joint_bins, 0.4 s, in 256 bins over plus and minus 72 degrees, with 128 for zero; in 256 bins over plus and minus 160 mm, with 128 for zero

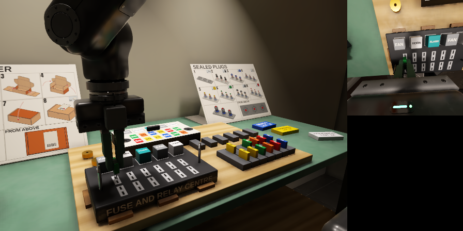R joints -49 43 89 0 48 51, 431 330 90, 0 0 -100, -2 -100 0, 8. Torso joints 466. Camera 71 415 270, 83 -50 -25, -51 -86 0

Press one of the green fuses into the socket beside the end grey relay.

128 129 128 128 127 128 0 128
